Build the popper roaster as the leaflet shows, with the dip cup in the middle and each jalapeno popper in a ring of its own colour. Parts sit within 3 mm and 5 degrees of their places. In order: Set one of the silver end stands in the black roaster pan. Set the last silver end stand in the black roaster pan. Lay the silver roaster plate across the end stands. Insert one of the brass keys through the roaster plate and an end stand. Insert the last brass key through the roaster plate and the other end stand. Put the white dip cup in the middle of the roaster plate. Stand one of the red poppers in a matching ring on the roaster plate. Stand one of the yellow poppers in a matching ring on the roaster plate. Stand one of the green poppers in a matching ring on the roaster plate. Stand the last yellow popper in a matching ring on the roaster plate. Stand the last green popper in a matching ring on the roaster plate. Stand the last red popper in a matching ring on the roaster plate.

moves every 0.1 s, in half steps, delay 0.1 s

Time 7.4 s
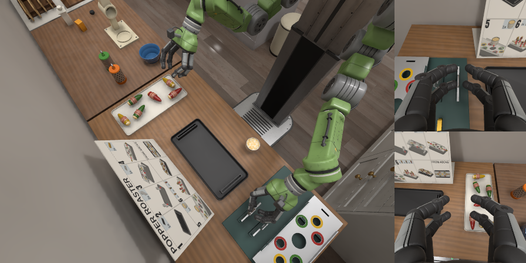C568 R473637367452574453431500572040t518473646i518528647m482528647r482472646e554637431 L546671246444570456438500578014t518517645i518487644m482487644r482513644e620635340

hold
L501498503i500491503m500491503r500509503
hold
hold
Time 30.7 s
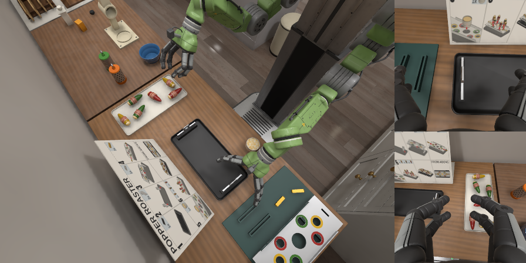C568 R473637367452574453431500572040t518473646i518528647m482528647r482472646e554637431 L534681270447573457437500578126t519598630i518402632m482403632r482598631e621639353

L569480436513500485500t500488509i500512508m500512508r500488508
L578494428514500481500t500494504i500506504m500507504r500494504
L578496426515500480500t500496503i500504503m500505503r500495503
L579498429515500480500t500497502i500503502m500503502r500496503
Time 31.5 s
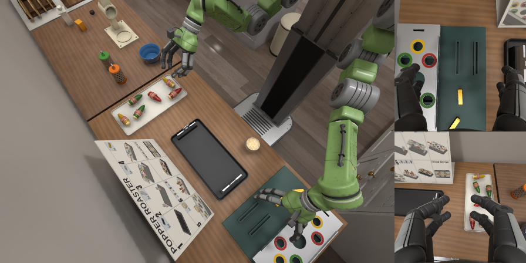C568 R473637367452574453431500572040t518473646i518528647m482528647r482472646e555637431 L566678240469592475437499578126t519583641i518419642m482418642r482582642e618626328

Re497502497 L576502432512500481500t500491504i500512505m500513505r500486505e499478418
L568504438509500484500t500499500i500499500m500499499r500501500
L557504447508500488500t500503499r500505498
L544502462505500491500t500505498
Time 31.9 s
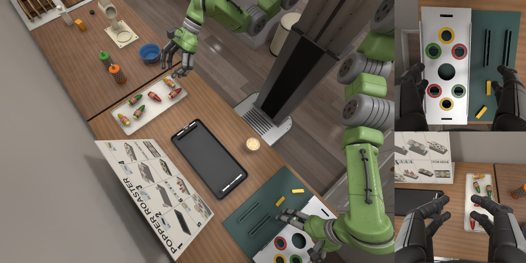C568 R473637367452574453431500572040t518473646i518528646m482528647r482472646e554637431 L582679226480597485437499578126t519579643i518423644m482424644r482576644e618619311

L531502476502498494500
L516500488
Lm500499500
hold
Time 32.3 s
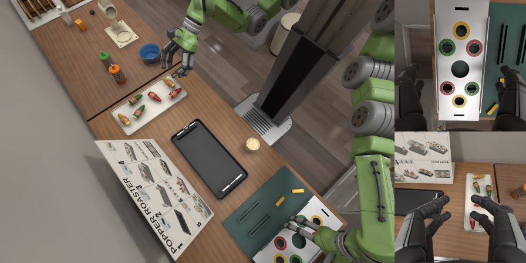C568 R473637367452574453431500572040t518473646i518528646m482528647r482472646e554637431 L588680221483598487437499578126t519582642i518418642m482419642r482581642e619615304

hold
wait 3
L499498504
hold
hold
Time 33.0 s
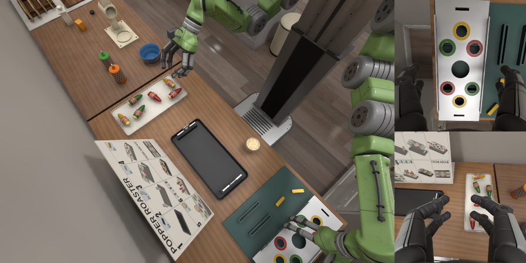C568 R473637367452574453431500572040t518473646i518528646m482528647r482472646e554637431 L588680221484598487437500577126t519582642i518418642m482418642r482581642e619615304

hold
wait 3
L501514504
L501534504501500498500
L499544502
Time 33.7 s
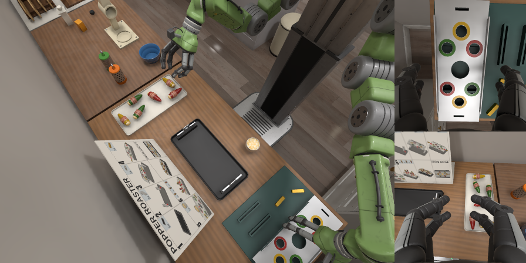C568 R473637367452574453431500572040t518473646i518528646m482528647r482472646e554637431 L588682221484598487437500577126t519582642i518418642m482418642r482581642e619616304

L499542502t500496502i500504502m500503502r500498502
L501534504t500494503i500506503m500505503r500495503
L501520504t500495503m500505503
L499508502t500497502i500504503m500506503r500493503
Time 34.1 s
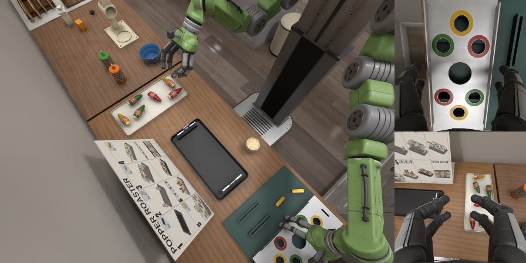C568 R473637367452574453431500572040t518473646i518528646m482528647r482472646e554637431 L588691221484598488437500578126t519579643i518421644m482420643r482580644e618619303

Lt500498501i500504502m500505502r500494502
Lt500498501i500505501m500505501
Lt500497502i500506501m500504501r500495501
L501498503t500496501i500505500m500501501r500499500
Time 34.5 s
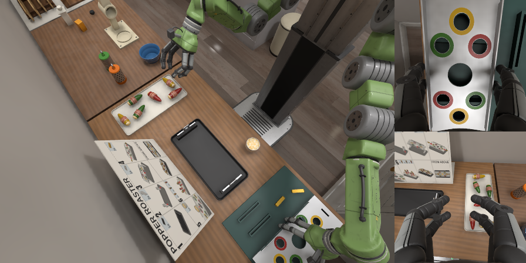C568 R473637367452574453431500572040t518473646i518528646m482528647r482472646e554637431 L588693221484598487437500578126t519575646i518427646m482426646r482573646e618619303

Lt500495500i500499500
Lt500498500i500501501m500502501r500498501
Lt500492503i500517504m500518504r500483504
Lt500483506i500534506m500533506r500468506
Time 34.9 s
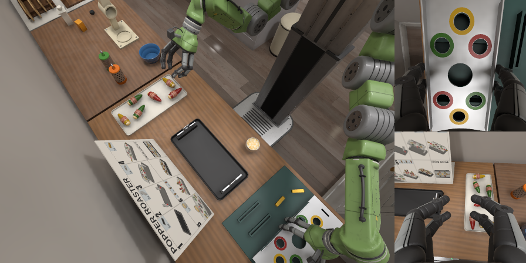C568 R473637367452574453431500572040t518473646i518528646m482528647r482472646e554637431 L588693221484598487437500578126t519572646i518427646m482426646r482573646e618620303

Lt500474506i500544504m500543505r500457505
L501486504500502500500i500541503m500540504
L498468506t500474505
L490446512498504499500
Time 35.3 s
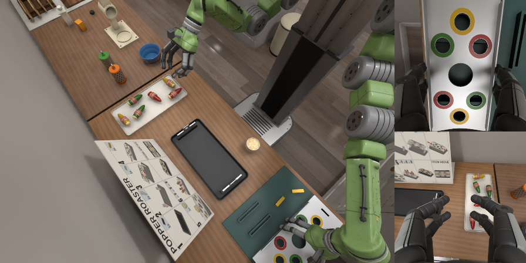C568 R473637367452574453431500572040t518473646i518528647m482528647r482472646e554637431 L588692221484598487437500578124t518571647i518431647m482430647r482571646e619619303

L480430523498510499500
L467426538500520500500
L452428552500528500500
L443446561500532500500
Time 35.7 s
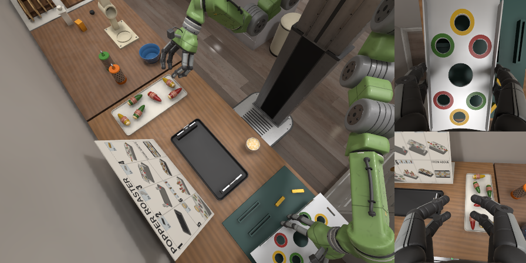C568 R473637367452574454431500572040t518473646i518528647m482528647r482472646e554637431 L584679225483598488444501583124t518571647i518431647m482431647r482571646e617616307

L436470563502536501500
L433488565502538501500
L433494567502538501500
L434496567500536500500
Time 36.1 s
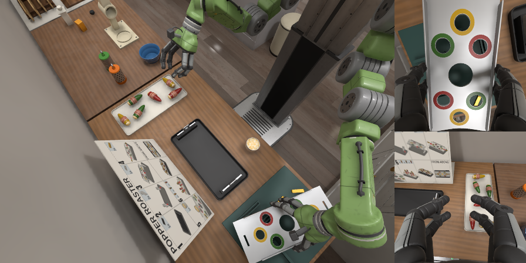C568 R473637367452574454431500572040t518473646i518528647m482528647r482472646e554637431 L570673238481598493467501594124t518571647i518431647m482431647r482571646e613615314

L436494568500536500500
L436494568502536501500
L435494565502536501500
L435498565500536500500
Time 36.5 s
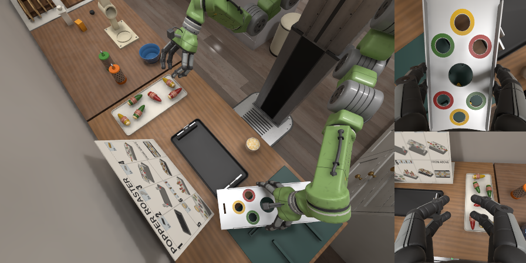C568 R473637367452574454431500572040t518473646i518528647m482528647r482472646e554637431 L556672252480598498494501600124t518571647i518431647m482431647r482571646e608616320

L435496565500536500500
L435494565502536501500
L435494565502536501500
L437496566500536500500
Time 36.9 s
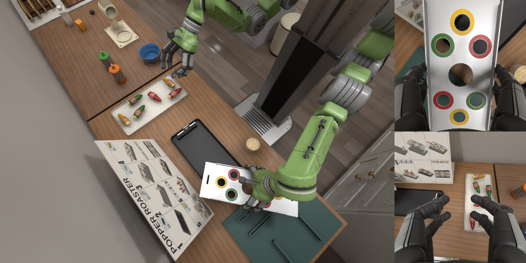C568 R473637367452574454431500572040t518473646i518528647m482528647r482472646e554637431 L541672266480598504522500597124t518571647i518431647m482431647r482571646e602616324

L437496566499536502500
L435494565499536502500
L435496565500536500500
L436494563500536500500
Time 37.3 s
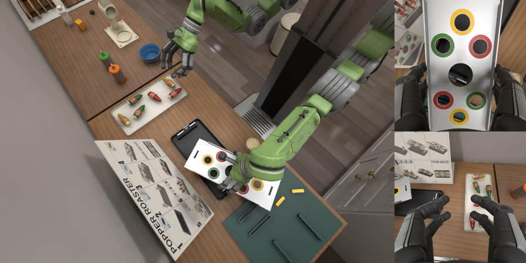C568 R473637367452574453431500572040t518473646i518528646m482528647r482472646e554637431 L526673281482598509548500587124t518571647i518431647m482431647r482571646e594615328

L438496564502536501500
L443502560501532503500t500474505m500538505r500457505
L452512552499528502500
L465516537500520500500
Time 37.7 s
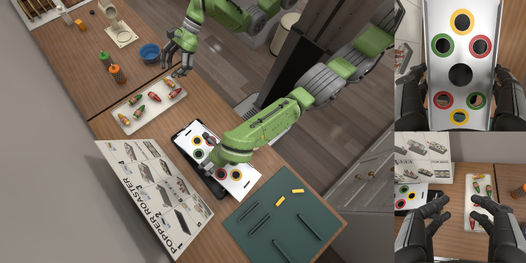C568 R473637367452574453431500572040t518473646i518528647m482528647r482472646e554637431 L512673294486598514570500571124t518571648i518431647m482430647r482571646e584612331

L480516523500512500500
L493510510
L501502504
hold
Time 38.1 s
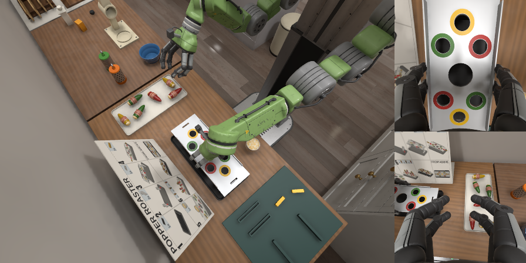C568 R473637367452574453431500572040t518473646i518528646m482528647r482472646e554637431 L506677300488598516577500563124t518571648i518431647m482430647r482571646e580613332

hold
hold
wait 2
L504496499
hold
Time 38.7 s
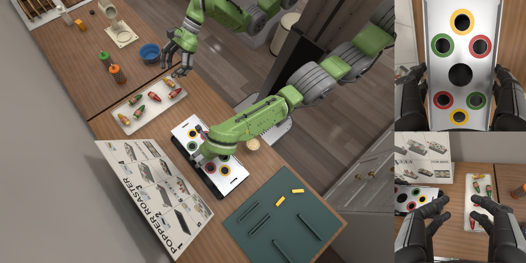C568 R473637367452574453431500572040t518473646i518528647m482528647r482472646e554637431 L506678300487598516577500564124t518571648i518431647m482430647r482571646e580613332

hold
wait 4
L504498501
L504502501501502503500
L504506501
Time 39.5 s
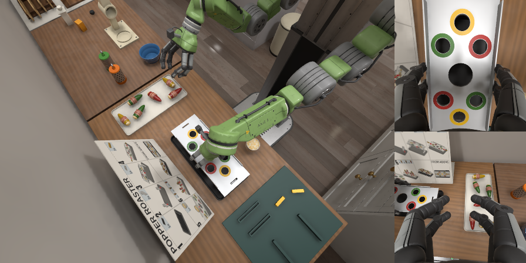C568 R473637367452574453431500572040t518473646i518528647m482528647r482472646e554637431 L507678300487598516577500564124t518571648i518431647m482430647r482571646e580613332

Re497498497 L502508501504500501500e496512494
L502508501
L503506499
L504504501
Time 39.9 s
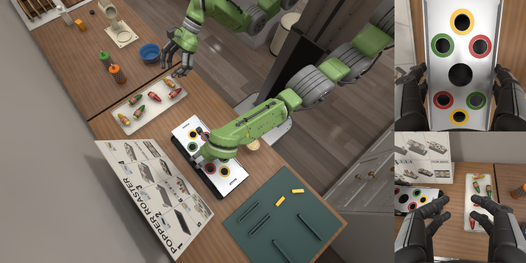C568 R473637367452574453431500572040t518473646i518528647m482528647r482472646e554637431 L507681300487597518578499563124t518571648i518431647m482430647r482571646e580616331

L503506503
L503508503
L504506501
L504506501
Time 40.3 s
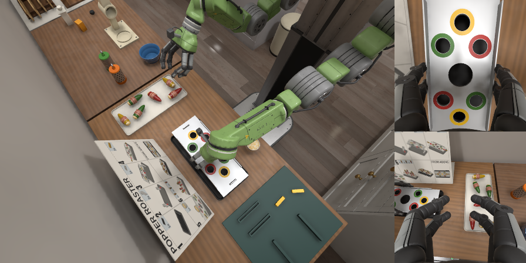C568 R473637367452574453431500572040t518473646i518528647m482528647r482472646e555637431 L507683300486597518578499563124t518571648i518431647m482430647r482571646e580617331

L502508501
L502508501
L502506501
L504504501
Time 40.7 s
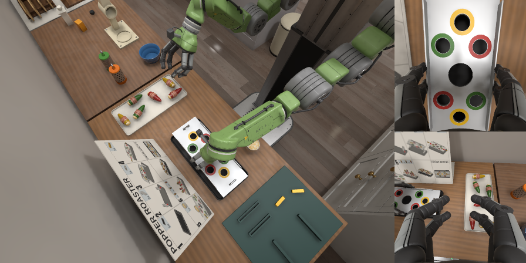C568 R473637367452574453431500572040t518473646i518528646m482528647r482472646e554637431 L507685300487597518578499563124t518571648i518431647m482430647r482571646e580618331

hold
hold
hold
L503498503m500537504r500456504
Lt500481504i500531504m500528505r500467505
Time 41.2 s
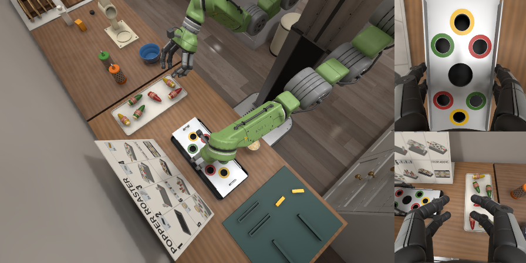C568 R473637367452574453431500572040t518473646i518528646m482528647r482472646e554637431 L507686300486597518578499563124t518571648i518431647m482430647r482571647e580618331

Lt500494502i500510503m500509503r500489503e500506500
Lt500501500i500499500m500500501r500501500
Lt500501500i500499500m500499500r500501500
Lt500502500i500499501m500500501r500501501
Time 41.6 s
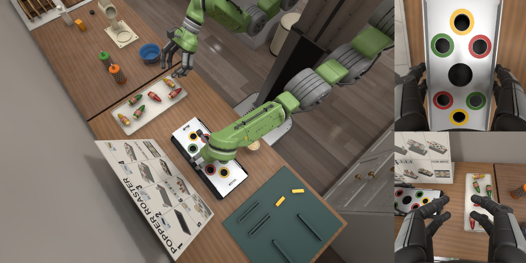C568 R473637367452574453431500572040t518473646i518528646m482528647r482472646e554637431 L507686300486597518578499563126t518573647i518429647m482427647r482573646e580619331

Lt500502499i500499500m500499500r500501500
Lt500505497i500494498m500495498r500505498
Lt500508495i500491495m500491495r500509495
L502498501t500506496
Lm500495497r500504498
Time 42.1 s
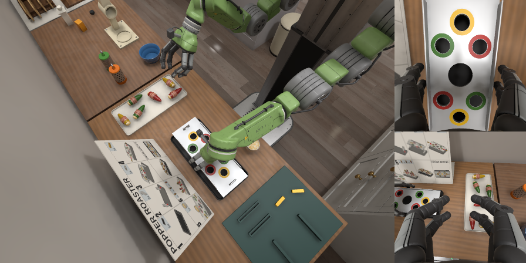C568 R473637367452574453431500572040t518473646i518528646m482528647r482472646e554637431 L507686300486597518578499563126t518579644i518423645m482422645r482578644e580619331

Lm500499499
hold
hold
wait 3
Re504490501 L506478502
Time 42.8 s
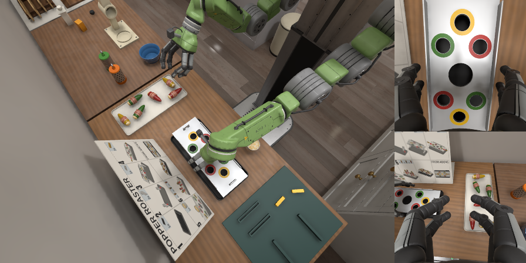C568 R473637367452574453431500572040t518473646i518528646m482528647r482472646e554637431 L507686300486597518578499563126t518582642i518418642m482418642r482582642e580619331

L513458498501498503500t500497502i500502501m500502501r500496502e511492499
L540452487506490508500t500491505i500507505m500508505r500490505e535514496
L568460478511482512500t500488504i500511504m500511504r500487504
L584470468513476517500t500490502i500512503m500511503r500488502
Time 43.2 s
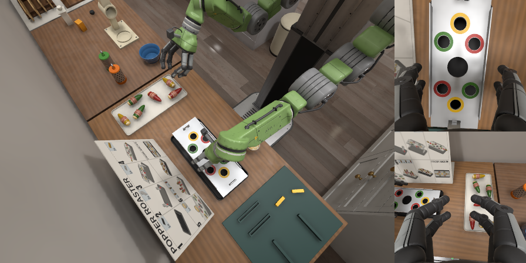C568 R473637367452574453431500572040t518473646i518528647m482528647r482472646e555636432 L512678298482596519574501567126t518576645i518422644m482422645r482576645e584619331

L593488467515476519500i500511501m500510501r500490500
L593496467512476523500i500511500m500512500r500489500
L592500469512474523500t500499500i500513500m500512500r500487500
L591500470512474523500t500495500i500512500m500512500r500487500
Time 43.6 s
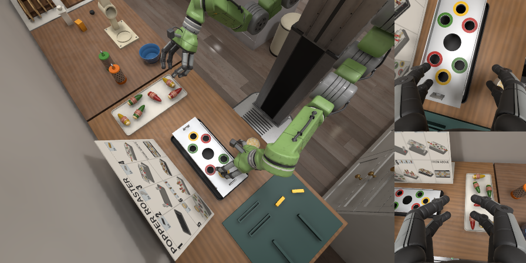C568 R473637367452574453431500572040t518473646i518528646m482528647r482472646e555636432 L531675290462590523560505580114t518568646i518437646m482438647r482561646e603626333

L589500470510476522500t500490500i500512500m500512500r500487500
L589502470510476522500t500489500i500513500m500512500r500487500
L589502470510474522500t500490500i500513500m500512500r500487500
L589502470510474522500t500491500i500512500m500512500r500488500
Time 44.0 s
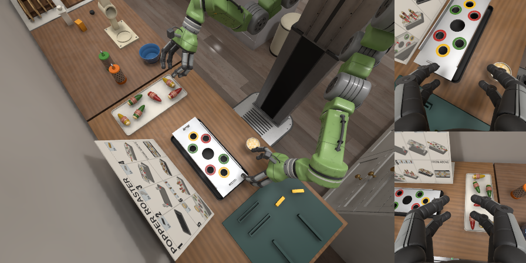C568 R473637367452574453431500572040t518473646i518528647m482528647r482472646e555636432 L550675283443580520542507590088t518557646i518453646m482452646r482545646e620631338

L589502470510476522500t500490500i500512500m500512500r500488500
L588500469512476523500t500490500i500512500m500512500r500488500
L587502471510476522500t500489500i500512500m500512500r500488500
L589506470510474522500t500490500i500512500m500512500r500489500
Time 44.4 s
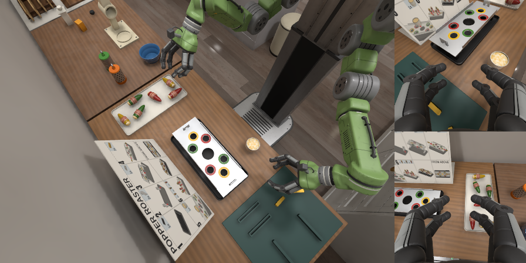C568 R473637367452574453431500572040t518473646i518528647m482528647r482472646e555636432 L569675276427567513523505597062t518545646i518467646m482466647r482531646e630635343

L589510470510474522500t500488500i500506500m500511500r500495500
L589520470508476521500t500488500i500505500m500505500r500496500
L587528471504478520500t500488500i500504500m500504500
L575532476503482518500t500495500i500501500m500501500r500499500
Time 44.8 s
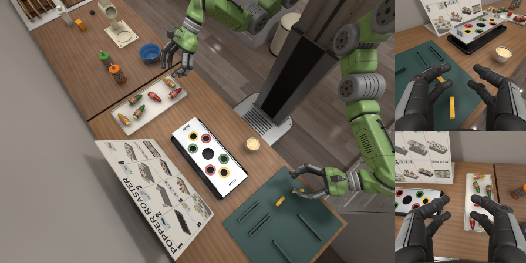C568 R473637367452574453431500572040t518473646i518528647m482528647r482472646e555636432 L588678269415553502503501600038t518530647i518476646m482477647r482523646e637637344

L556530482501488511500t500495498i500510497m500511497r500489497
L537524489500492506500t500498500i500501500m500501500r500499500
L523516495501494504500t500497499i500503499m500503499r500497499
L511506499t500489498i500513496m500513496r500488496
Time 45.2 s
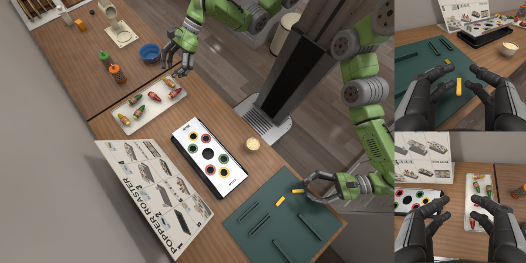C568 R473637367452574453431500572040t518473646i518528646m482528647r482472646e555636432 L599683265411546496495500600026t518524645i518482645m482483645r482517645e641640342

Lt500498501i500498501m500497501r500503501
Lt500496500i500505499m500504499r500496499
Lt500504502i500491503m500490503r500509503
Lt500502501
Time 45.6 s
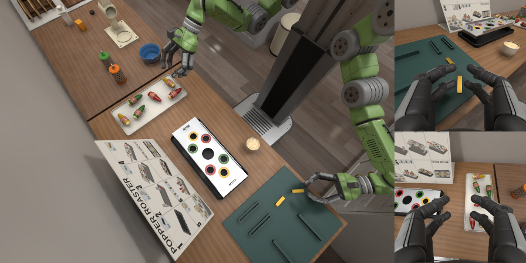C568 R473637367452574453431500572040t518473646i518528647m482528647r482472646e555636432 L600684264411545494494500600017t518519646i518485645m482485645r482515645e642640342

hold
L499498502
Lm500499500
L499498502
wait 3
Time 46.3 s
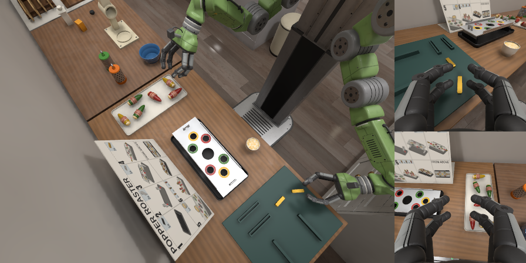C568 R473637367452574453431500572040t518473646i518528647m482528647r482472646e555636432 L600684264411545495494500600026t518521647i518479647m482479647r482521647e642640342

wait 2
L499512502498500499500
L499526504
L499532504
L499530502t500497500i500503500m500503500r500497500
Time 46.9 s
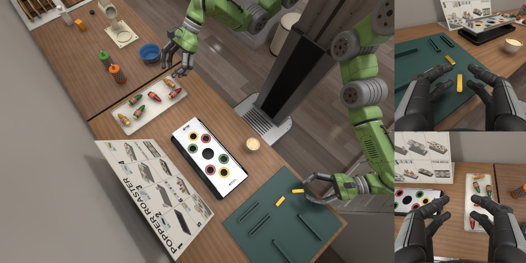C568 R473637367452574453431500572040t518473646i518528647m482528647r482472646e555636432 L600687264411545494494500600026t518521647i518479647m482479647r482521647e642641342

L502524501t500495500i500505500m500505500r500495500
L501516503t500495500i500505500m500505500r500495500
L501506503t500495500i500505500m500505500r500495500
Lt500495500i500505500m500505500r500495500
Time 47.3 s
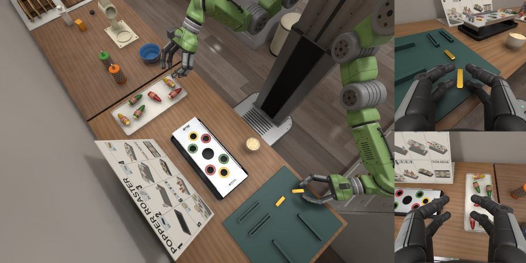C568 R473637367452574453431500572040t518473646i518528647m482528647r482472646e555636432 L600693264411545494494500600018t518517647i518483647m482482647r482517647e642643341

Lt500495500i500505500m500505500r500494500
Lt500495500i500505500m500506500r500494500
Lt500495500i500506500m500506500r500494500
Lt500495500i500506500m500501500r500498500
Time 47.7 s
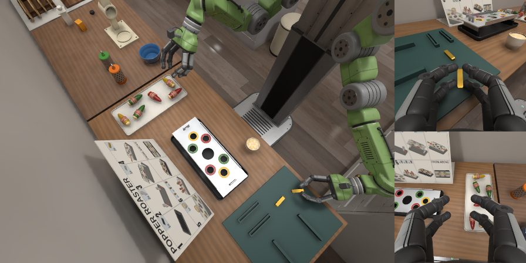C568 R473637367452574453431500572040t518473646i518528647m482528647r482472646e555636432 L600693264411545494494500600005t518510647i518489647m482488647r482513648e642643341

L499502502t500495500i500506500m500500499r500499499
Lt500498499i500503498m500507497r500493497
Lt500494496i500510494m500515494r500485494
Lt500498498i500504497m500509497r500491497
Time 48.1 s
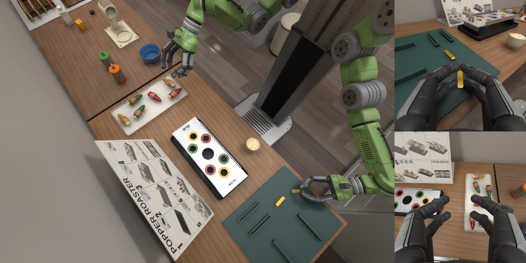C568 R473637367452574453431500572040t518473646i518528646m482528647r482472646e555636432 L600693264411545494494500600000t518506647i518493647m482489647r482513647e642643341

Lm500507498
hold
hold
hold
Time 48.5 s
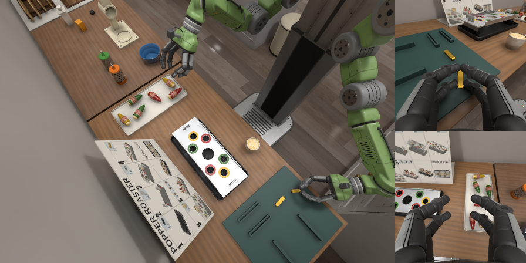C568 R473637367452574453431500572040t518473646i518528647m482528647r482472646e555636432 L600693264411545494494500600000t518506646i518493646m482489647r482513647e642643341

L501482503
L501458503
L502432501
L501418503
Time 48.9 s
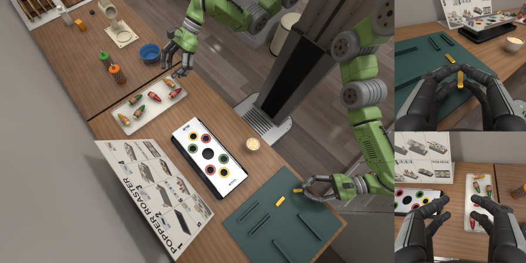C568 R473637367452574454431500572040t518473646i518528647m482528647r482472646e555636432 L600687264411546494493500600000t518506646i518493646m482489647r482513647e642642342

L501418504
L499430504
L499450502e500488500
L500468500e501496498
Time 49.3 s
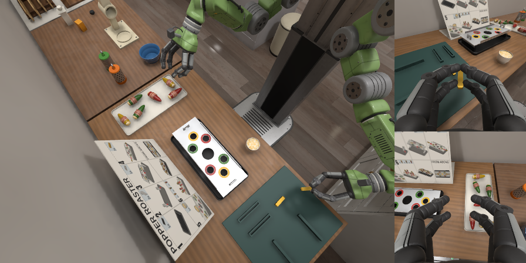C568 R473637367452574453431500572040t518473646i518528647m482528647r482472646e555636432 L600671264411546494493501600000t518506646i518493646m482489647r482513647e641637344

L500484500
hold
L501498503
hold
B501501500
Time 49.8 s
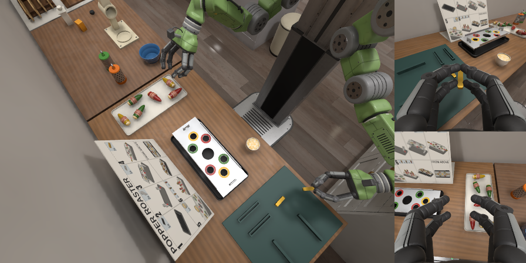C568 R473637367452574453431500572040t518473646i518528646m482528647r482472646e555636432 L600668264411546494494500600000t518506646i518493646m482489647r482513647e641636344

B505507500
B513519500
L501502496 B521532499
B527541499
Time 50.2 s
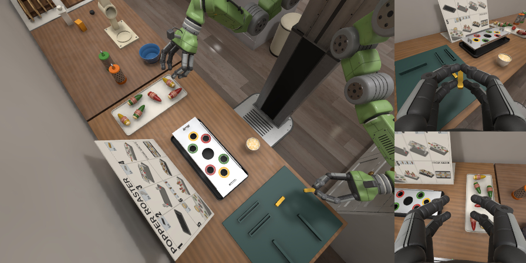C568 R473637366452574453431501572040t518473646i518528647m482528647r482472646e555636427 L600668263411546494494501600000t518506646i518493646m482489647r482513647e642636339

B529544500
B528541500
B523534500
B515522499
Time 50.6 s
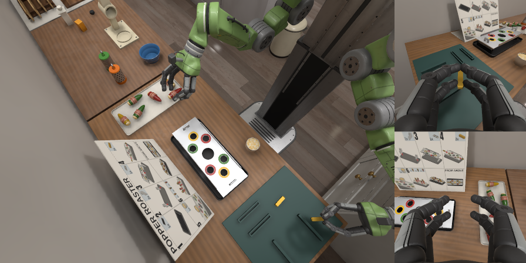C568 R476637339452574454431500572040t518473646i518528647m482528647r482472646e557636405 L602669236411545495494500600000t518506646i518493646m482489647r482513647e644636317

B505509499
hold
hold
Lt500499499i500503499
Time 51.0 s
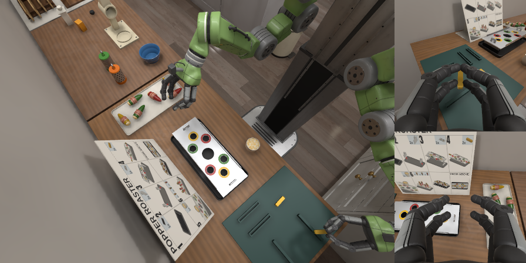C568 R476637333452574454431500572040t518473646i518528647m482528647r482472646e558636399 L602669230411546495494500600000t518506646i518493646m482489647r482513647e644636311

hold
Lt500498499
hold
hold
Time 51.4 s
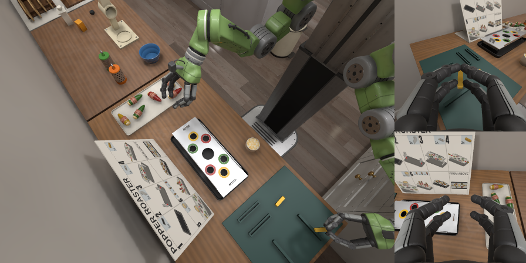C568 R476637334452574454431500572040t518473646i518528647m482528647r482472646e558636399 L602669231411546495494500600000t518507646i518494646m482489647r482513647e644636310

hold
hold
hold
L483500507500508500500
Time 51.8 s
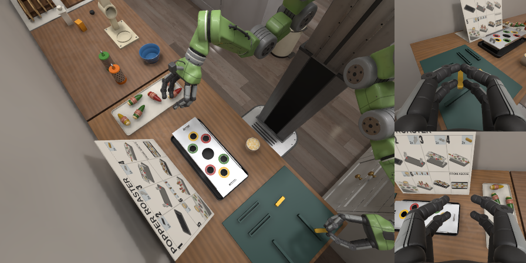C568 R476637334452574454431500572040t518473646i518528647m482528647r482472646e558636399 L602668231411545494494500600000t518507646i518493646m482489647r482513647e644636310

L464502516500516500500
L443502526500524500500
L428500534500530500500
L423498538500534500500
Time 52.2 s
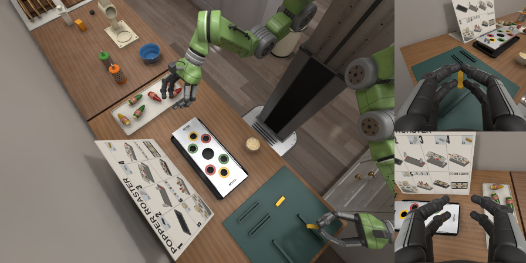C568 R476637334452574454431500572040t518473646i518528646m482528647r482472646e558636399 L595669234411546504505500600000t518507646i518493646m482489647r482513647e642636309

L420500540500536500500
L419502537500536500500
L419502537500534500500
L421500538500534500500
